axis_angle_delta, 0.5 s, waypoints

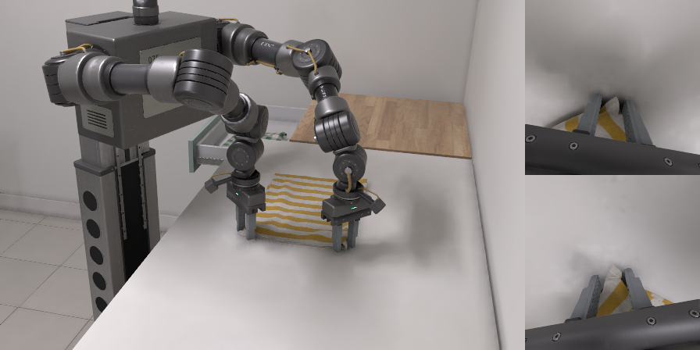R 401 -46 852, 0 0 -100, -92 39 0, 36. L 624 45 852, 0 0 -100, -39 -92 0, 31. Base. Camera 1222 -1091 1596, -54 73 -41, 80 60 1

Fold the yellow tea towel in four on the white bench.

right position: 0.1 0.0 -0.2; gripper: 1.8
left position: 0.1 0.0 -0.1; gripper: 1.7
base: 0.0 0.0 0.0
